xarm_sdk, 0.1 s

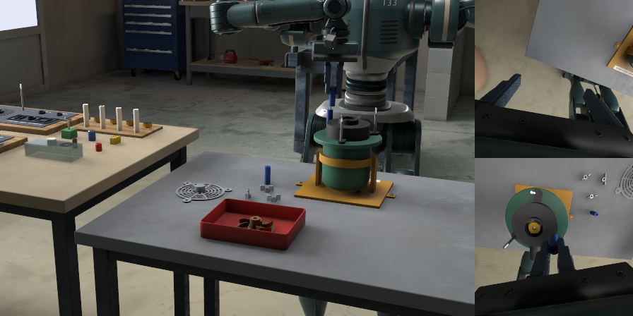R 384 -59 268, 0 -1 -100, 19 -98 1, 15. L 299 373 310, 0 0 -100, 0 -100 0, 110. Base. Camera 2080 114 599, -93 -23 -29, -24 97 0
right.set_servo_cartesian([384.3, -59.4, 268.3, 179.6, 0.1, 10.9])
right.set_gripper_position(113)
left.set_servo_cartesian([298.7, 372.9, 309.7, -179.9, -0.1, 0.1])
left.set_gripper_position(850)
base.move(0.0, 0.0, 0.0)

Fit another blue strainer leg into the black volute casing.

right.set_servo_cartesian([375.9, -9.1, 280.3, 179.7, 0.1, 10.8])
right.set_gripper_position(2)
left.set_servo_cartesian([298.7, 373.0, 309.8, -180.0, -0.1, 0.1])
base.move(0.1, 0.0, 0.0)
